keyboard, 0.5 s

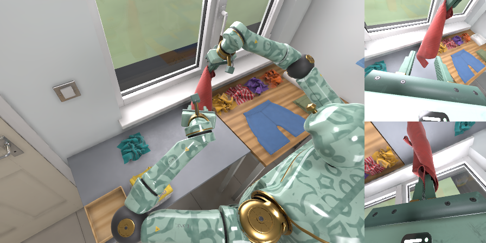R 149 536 702, -26 92 29, -90 -11 -43, 3. L 84 558 494, 6 47 88, 100 0 -6, 46. Base. Camera 1049, 4 79 61, 100 -5 0

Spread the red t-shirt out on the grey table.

R> d19 f4 s19 k9 l7 x2 L> d3 f89 w1 e7
